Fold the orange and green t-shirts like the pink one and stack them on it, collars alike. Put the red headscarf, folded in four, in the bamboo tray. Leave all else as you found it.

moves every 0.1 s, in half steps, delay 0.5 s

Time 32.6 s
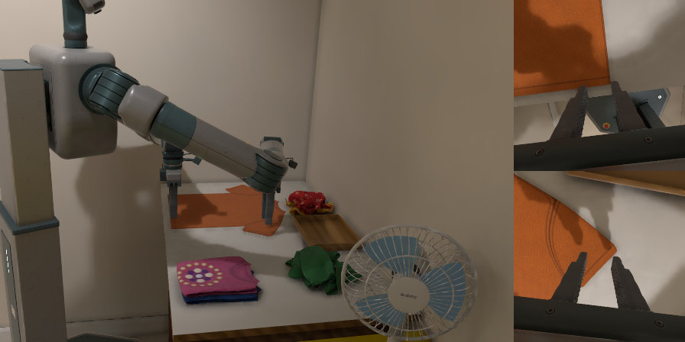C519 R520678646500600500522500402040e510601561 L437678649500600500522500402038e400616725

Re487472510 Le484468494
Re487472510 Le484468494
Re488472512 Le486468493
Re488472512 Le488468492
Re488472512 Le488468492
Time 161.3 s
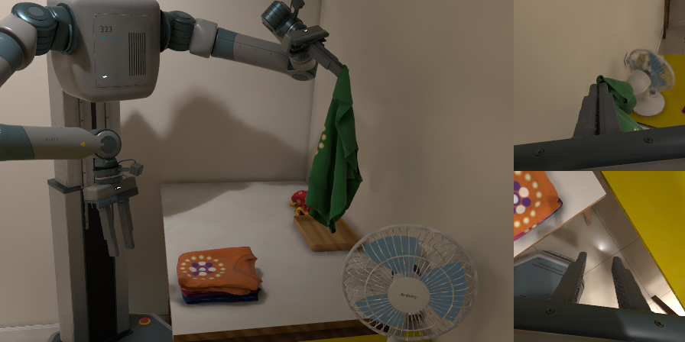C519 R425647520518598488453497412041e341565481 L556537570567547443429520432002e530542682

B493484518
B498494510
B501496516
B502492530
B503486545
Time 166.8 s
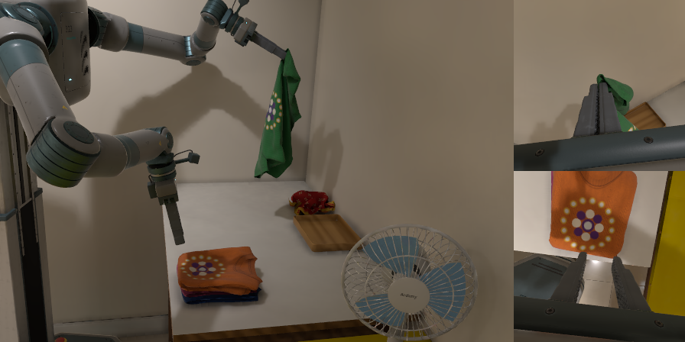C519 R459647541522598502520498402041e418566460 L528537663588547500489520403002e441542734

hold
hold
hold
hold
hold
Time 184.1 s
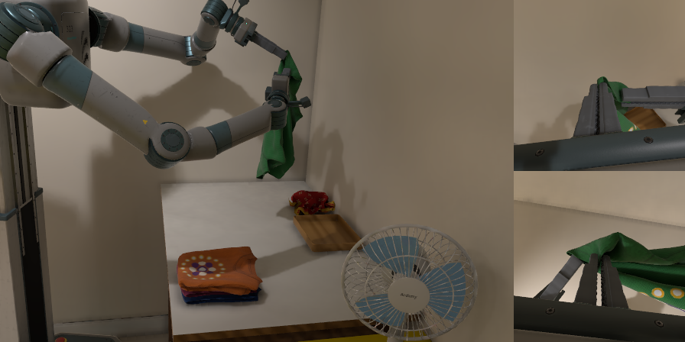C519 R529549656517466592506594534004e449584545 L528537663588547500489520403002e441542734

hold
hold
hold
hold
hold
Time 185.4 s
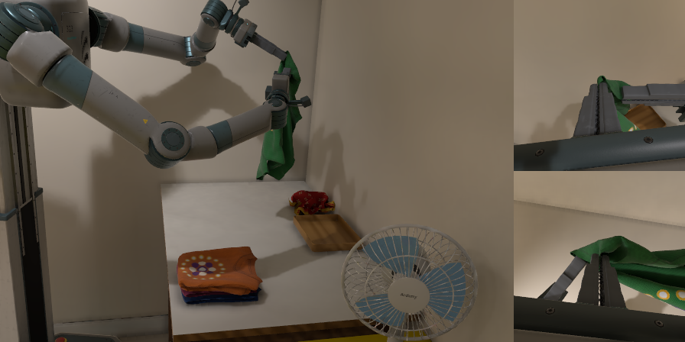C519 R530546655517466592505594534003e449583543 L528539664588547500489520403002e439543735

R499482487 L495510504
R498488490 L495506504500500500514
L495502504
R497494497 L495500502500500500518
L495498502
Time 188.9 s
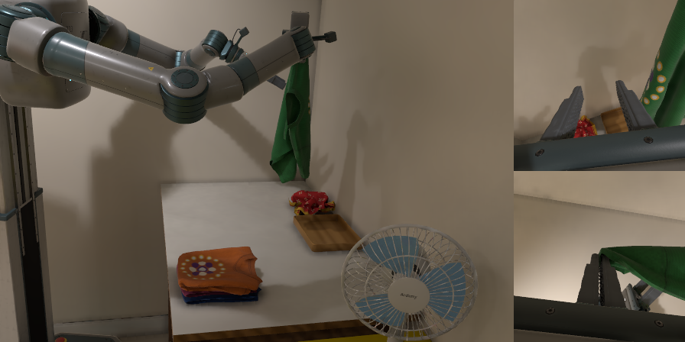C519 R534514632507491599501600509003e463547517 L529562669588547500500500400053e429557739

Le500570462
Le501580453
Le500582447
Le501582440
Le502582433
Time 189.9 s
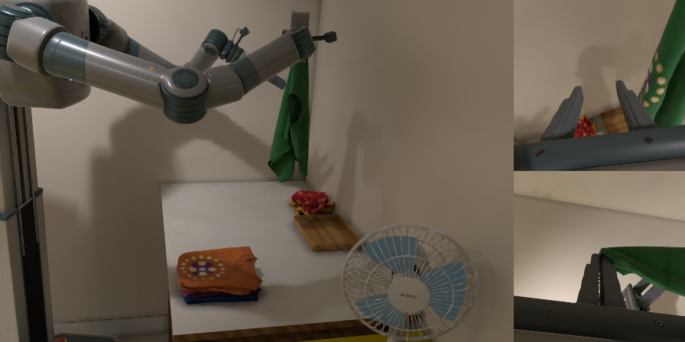C519 R534514632507491599501600509003e463547517 L528561669588547499499500400053e428577727

Le506560398
L497498499e507554394
L497498499500498500500e508548391
L497498499e510540388
Le510530401
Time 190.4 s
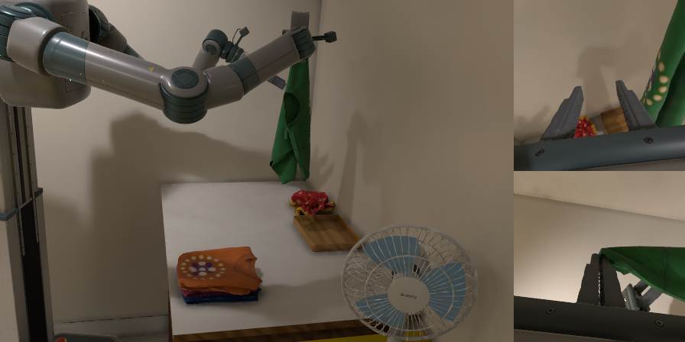C519 R534514632507491599501600509003e463547517 L528561669588547499499500400053e429593710

hold
hold
hold
hold
hold
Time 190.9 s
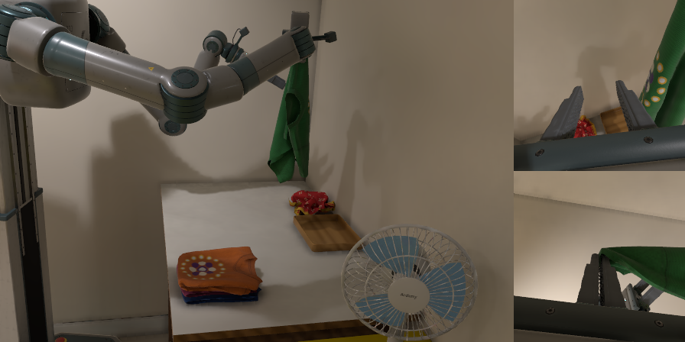C519 R534514632507491599501600509003e463547517 L528561669588547499499500400053e430603687

hold
hold
hold
hold
L487520500500506500500
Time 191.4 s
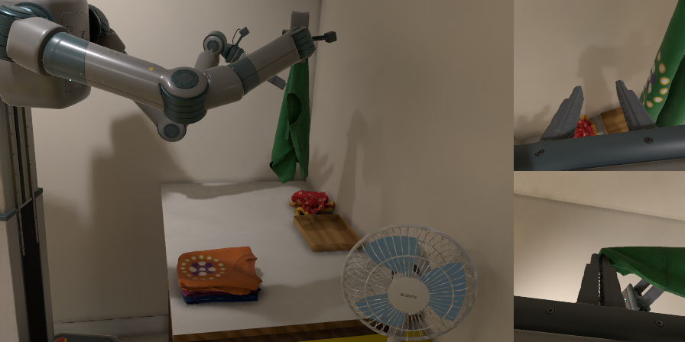C519 R534514632507491599501600509003e463547517 L528562669588547500500500400053e430604684

L475542498501510502503
L466560498501514502500
L464560499501516502500
L464560499501518502500
L466562498501516502500
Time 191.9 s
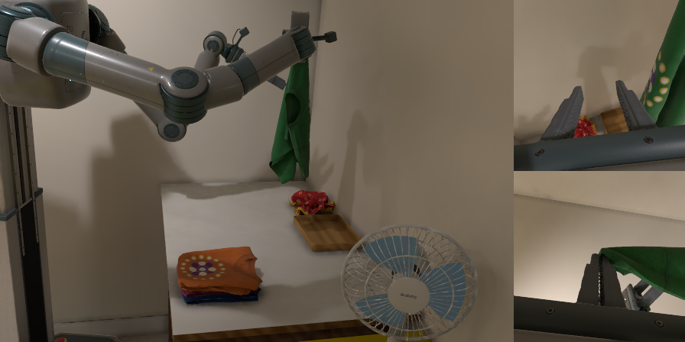C519 R534514632507491599501600509003e463547517 L528562669588547500500500400053e430604684

L468562497501516502500
L467562495501516502500e430528516
L466562498501516502500
L465562496501516502500
L466562498501516502500
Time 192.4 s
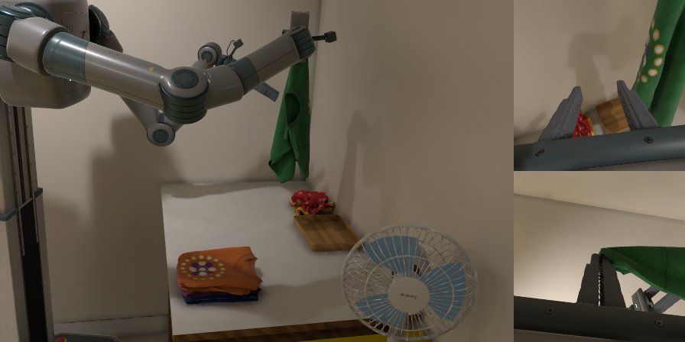C519 R534514632507491599501600509003e463547517 L522574669587548490488500401056e415612690

L466562498501516502500
L466562498501516502500
L465562496500516500503
L465560496500516500500
L466562498501516502500e444504521
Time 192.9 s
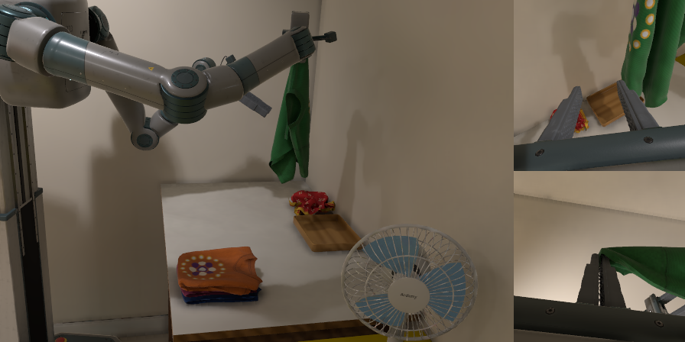C519 R534514632507491599501600509003e463547517 L515589668585550480477501403056e399617694

L468562497501516502500e450502521
L468562497501516502500e452500520
L468562497501516502500e453496522
L466560498501516502500e455494523
L466562498501516502500e458494524
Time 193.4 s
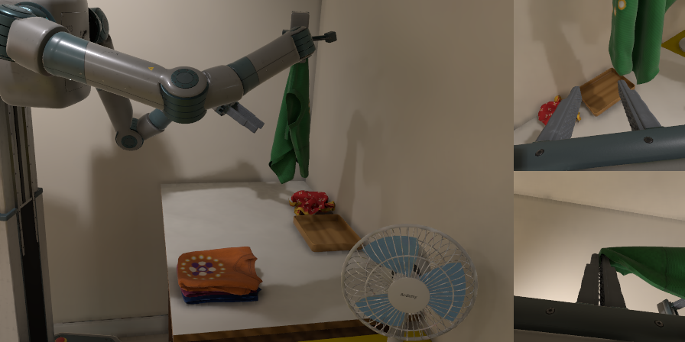C519 R534514632507491599501600509003e463547517 L508603668581550470465501406059e384619700

L465562496501516502500e461492525
L465562496501516502500e465490525
L468558497501516502500e471490522
L477540497
hold
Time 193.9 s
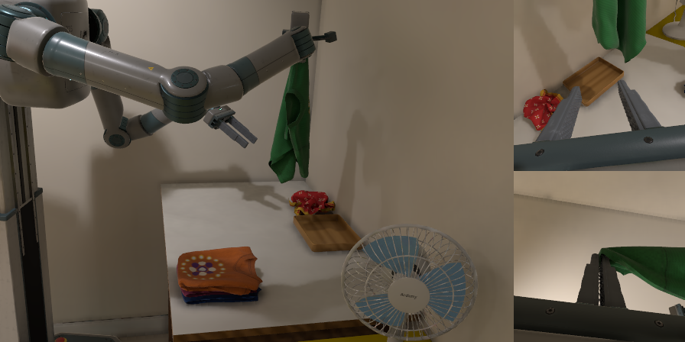C519 R534514632507491599501600509003e463547517 L502617668576552461454501411059e373618705

L495502498500502500500
hold
hold
hold
hold
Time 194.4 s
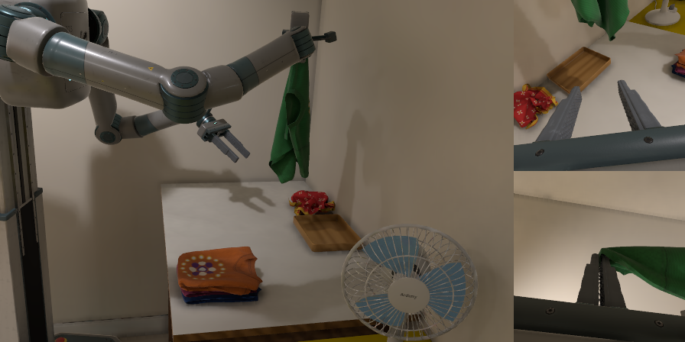C519 R534514632507491599501600509003e463547517 L496629668571553453445500417059e366617709

hold
L501498497
L514502496497504499500
L528506494497510497497
L539508493496514495500
L541510494496514495500
R497498497 L543510494496514495500
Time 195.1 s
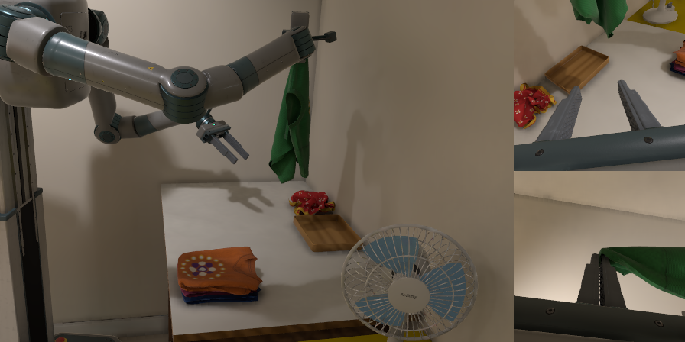C519 R534514632507491599501600509003e463547517 L495629668570553453444500417059e366617709

L541510494497514497500
L541510493498514496500
L541508494498514495497
L542508492498514495500
L543510494496514495500e562494487
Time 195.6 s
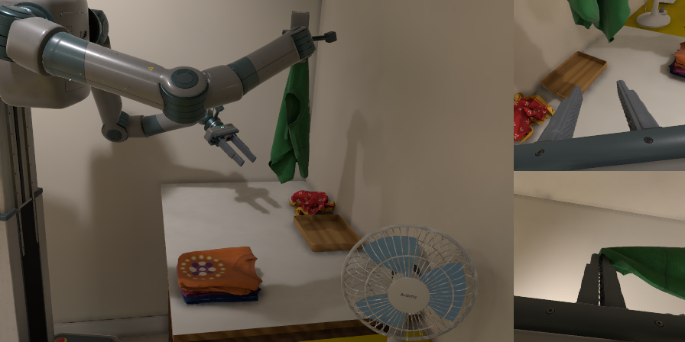C519 R534514632507491599501600509003e463547517 L504631667567550445437499422056e375615712

L543510494497514497500e562494483
L541510493497514497500
L541508493496514495500
L541508493496514495497
L543510494496514495500
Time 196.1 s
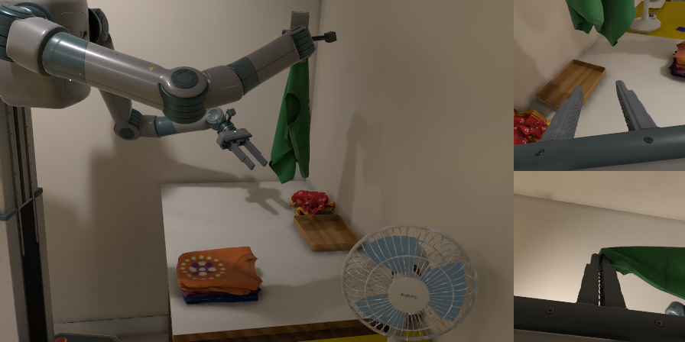C519 R534514632507491599501600509003e463547517 L513634666562546437429500430053e387613712

L541510494498512496500
L526506495499508498500
L511500495
hold
L497496499
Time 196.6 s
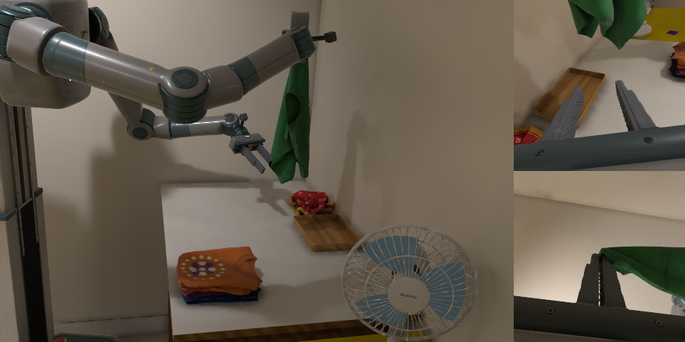C519 R534514632507491599501600509003e463547517 L523637664556542428421500438050e400611709

hold
hold
hold
hold
hold
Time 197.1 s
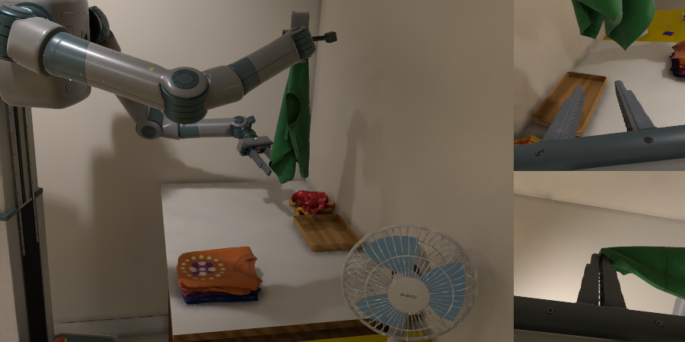C519 R534514632507491599501600509003e463547517 L527638664554541426419500441050e405609707

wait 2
R492498497489502501500 L489498501
R490500498478502499500e508440479 L483500501
R488500497469504499500e509420472 L477500504
R487502495464504499500 L476498504
R487502495465504501500 L476500504
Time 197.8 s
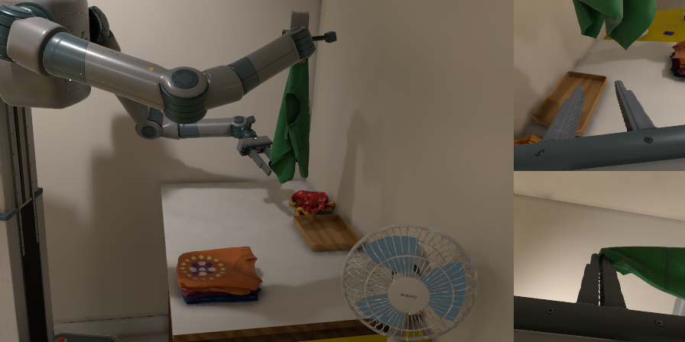C519 R534514632507491599501600509003e463547517 L527638664554541426419500441050e405609707

R489502494465504501500 L476500504
R489502494467502500500 L476502504
R488502497466502498500 L476500504
R488502497466504498500 L475500503
R488502497466504498500 L476500504
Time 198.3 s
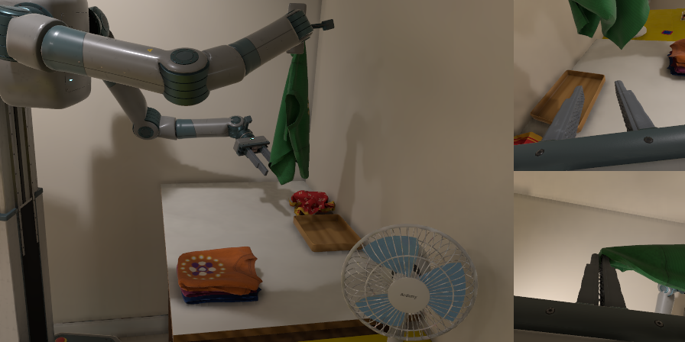C519 R532515632510511599501599488003e464532511 L523638665554541426419500441050e401610709

R489502496467504500500 L475500503
R489502496465504501500 L476500504
R489502496465504501500 L477500504
R489502496466502498500e497430532 L476502504
R491502495473494488500e497448528 L475502503
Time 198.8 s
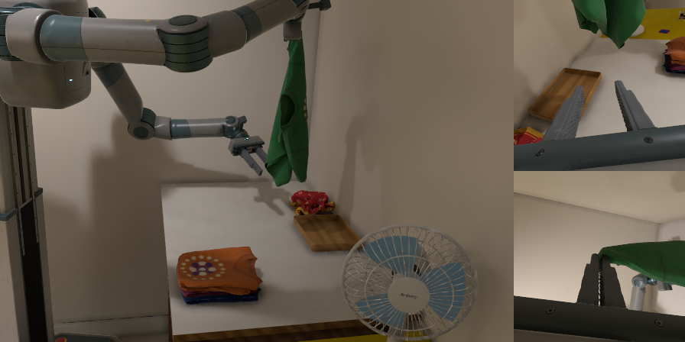C519 R530516631512536593501593464003e464515510 L518639666554541426419500441050e396611710

R491500495479484479500 L475500503
R491502495484478470500 L475500503
R491502495488476468500 L477500504
R491502495488476468500 L477500504
R491502495486474469500 L476502504
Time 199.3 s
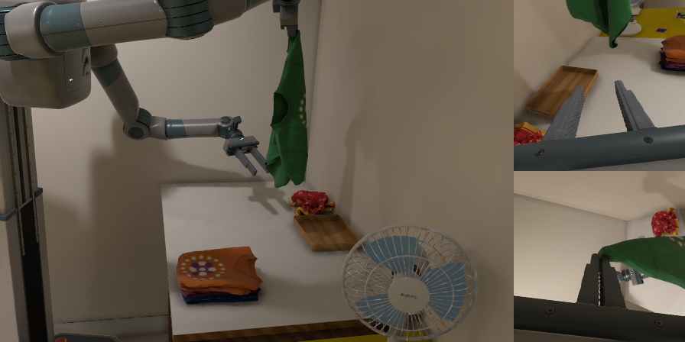C519 R529517631514557581502582442003e464500515 L513640668554541426419500441050e392612712

R489502496486474469500 L474500505
R490502498486474469500 L476500504
R492502497488476468500 L475500503
R492502497488476468500 L477502502
R493502494487474466500 L477500504
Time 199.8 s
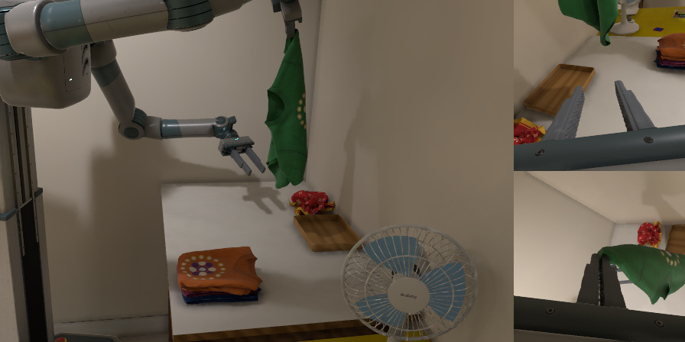C519 R528518631514562577531571437003e464499517 L509641669554541426419500441050e387612713

R491502495486474469500 L476500504
R491502495486474469500e500492509 L476500504
R492502497486476469500 L477500502
R492502497486476469500 L483500501
R494502496488476468500
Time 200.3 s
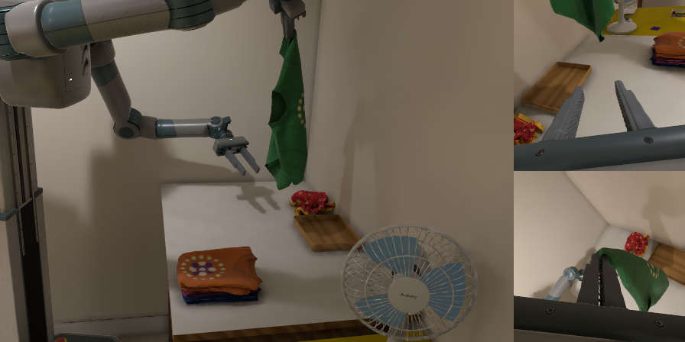C519 R526519631515567573558554439003e464499518 L504641670554541426419500441050e382612714

R491502495488474468500
R494502496488474468500
R494502496486474469500
R492502497486476469500
R492502497485476467500
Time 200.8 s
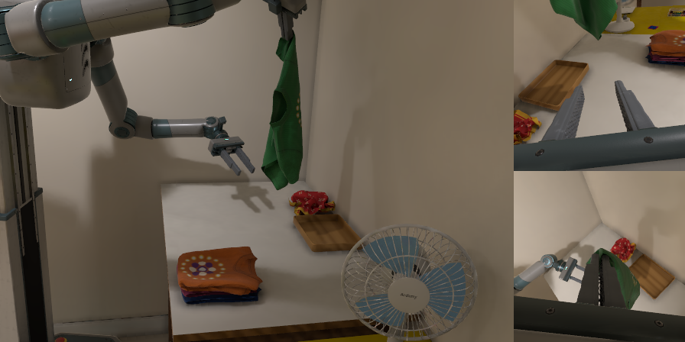C519 R525520631517570569579532448003e464497519 L500642671554541426419500441050e378613715

R491500495487476466500
R493500494488474468500e499494498
R494500496486474469500
R494502496486474469500
R493502499487476471500
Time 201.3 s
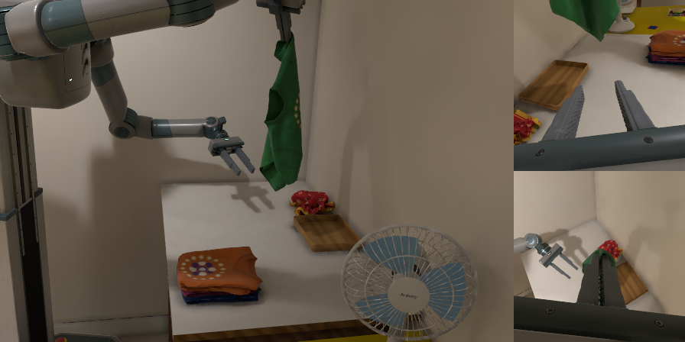C519 R525521630522573565592506462003e464496519 L500642671554541426419500441050e378613715

R495500498493484479500
hold
hold
hold
hold
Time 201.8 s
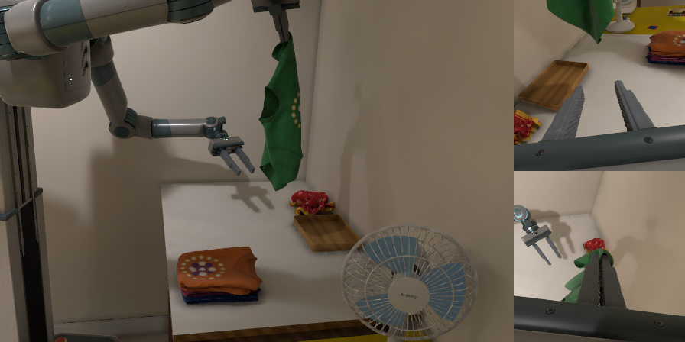C519 R524521630526573562596481482003e463495518 L500642671554541426419500441050e378612715

hold
R495498498494490492500
R494500496490480483500
R494500496485472476500
R494500496487470475500
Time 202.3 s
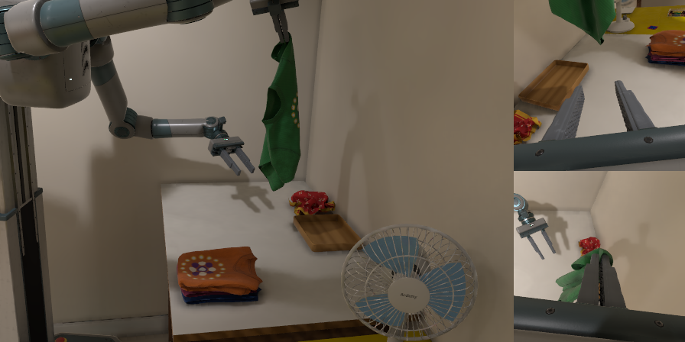C519 R524522630528573562596476485003e463495517 L500642671554541426419500441050e378612715

R494500496487470475500
R494500496487470475500
R494500496485472476500
R492500497485472476500
R493500499485472476500
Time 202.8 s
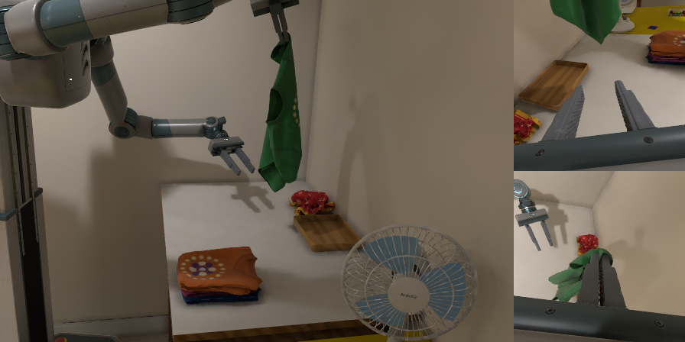C519 R523522630528574561594465501003e463495518 L500642671554541426419500441050e378612715

R495500498486470474500e500496504
R496500495486470474500
R496500495487470475500
R494498496487472475500
R494500496485472476500
